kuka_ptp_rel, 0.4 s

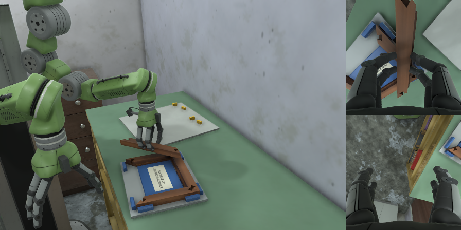R joints -13 33 47 28 127 138 51, 632 -65 205, 0 0 -100, 0 100 0, 126, tips 18 -74 147, 18 74 147, -18 74 147, -18 -74 147. L joints 26 -31 75 61 47 -131 -48, 405 356 78, 0 0 -100, -35 94 1, 24, tips 18 20 145, 18 -20 145, -18 -20 145, -18 20 145. Torso joints 776. Base. Camera 1204 -241 653, -68 61 -42, 69 73 -5

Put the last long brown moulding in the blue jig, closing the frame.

L: PTP_REL {A1 -8.39, A2 1.68, A3 -1.30, A4 -0.08, A5 0.44, A6 -0.39, A7 -7.64}
L: GRIP(8.8)
